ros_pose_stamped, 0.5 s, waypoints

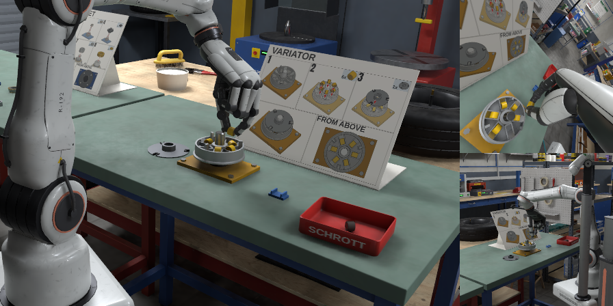R 519 104 986, -14 0 -99, 48 -87 -7, 0, tips 32 53 176, 31 84 177, 8 57 91, -14 57 93, -30 55 85. Base. Camera -171 -873 1376, 54 76 -36, 83 -56 6
pose: {position: {x: 0.5190, y: 0.1043, z: 0.9862}, orientation: {x: -0.966, y: -0.251, z: 0.067, w: 0.018}}
gripper: {position: 0.0000}
thumb: {thumb_x: 0.0318, thumb_y: 0.0535, thumb_z: 0.1762}
index: {index_x: 0.0312, index_y: 0.0844, index_z: 0.1774}
middle: {middle_x: 0.0076, middle_y: 0.0568, middle_z: 0.0907}
ring: {ring_x: -0.0142, ring_y: 0.0574, ring_z: 0.0935}
little: {little_x: -0.0303, little_y: 0.0553, little_z: 0.0845}
base: {forward: 0.0000, left: 0.0000, turn_left: 0.000}

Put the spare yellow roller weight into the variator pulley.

pose: {position: {x: 0.4982, y: 0.1810, z: 0.9851}, orientation: {x: -0.992, y: 0.050, z: 0.119, w: 0.002}}
thumb: {thumb_x: 0.0331, thumb_y: 0.0670, thumb_z: 0.1717}
index: {index_x: 0.0301, index_y: 0.0731, index_z: 0.1734}
middle: {middle_x: 0.0077, middle_y: 0.0568, middle_z: 0.0906}
ring: {ring_x: -0.0141, ring_y: 0.0575, ring_z: 0.0929}
little: {little_x: -0.0299, little_y: 0.0553, little_z: 0.0843}
